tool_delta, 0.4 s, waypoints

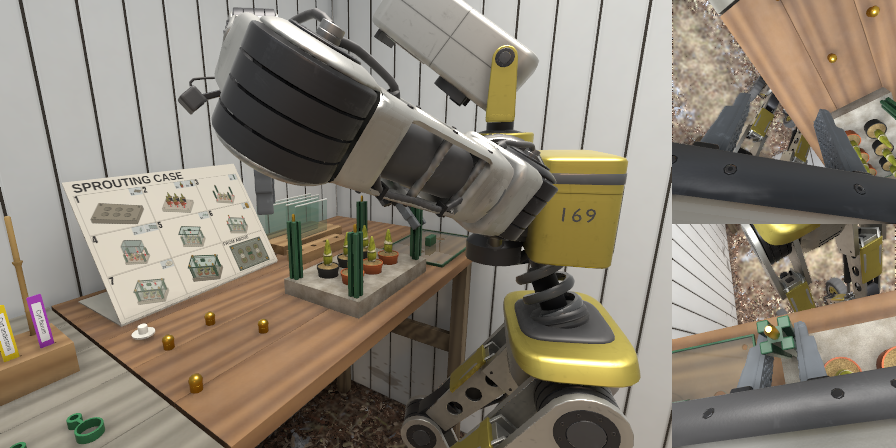R 193 227 887, 51 76 -40, -61 0 -79, 21. L -99 95 515, 0 100 0, -13 0 99, 64. Base. Camera 1156, -1 25 97, 100 2 0

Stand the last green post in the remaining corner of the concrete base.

R495500506500500500490 L500500500500500500500 B500500500
